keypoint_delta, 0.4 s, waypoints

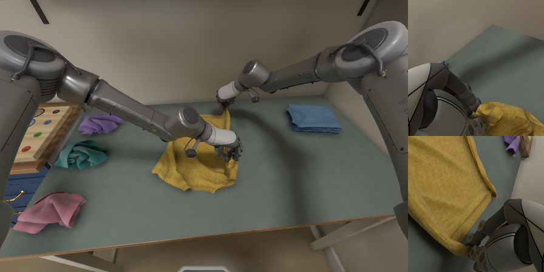R 109 493 673, 14 88 45, -99 16 0, 0, tips 20 60 129, 28 66 138, 6 46 130, -11 51 131. L 92 497 364, 21 98 2, -97 21 -10, 0, tips 18 -48 131, 24 -63 135, 6 -61 134, -12 -58 132. Base. Head 0 46. Camera 1347, 0 72 69, 100 0 0

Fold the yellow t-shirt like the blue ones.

R457506501520493501521497501t502521487i492469487m500500499r500500500 L451509501533494502531489502t503471484i497522490m500509496r500500500 B500500500
